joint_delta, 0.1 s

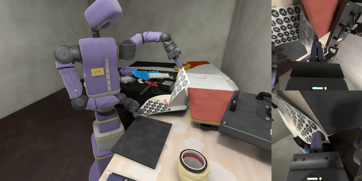R joints 27 0 -95 90 -163 42 -84, 121 210 16, 0 71 -70, 0 -70 -71, 0. L joints 82 144 -71 133 92 -58 114, 172 435 307, 50 28 -82, 72 40 57, 2. Torso joints 366. Camera 813 -92 519, -85 33 -42, 37 93 -3

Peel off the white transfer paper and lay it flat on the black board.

R499498499491502497499500 L533463546449494492493498
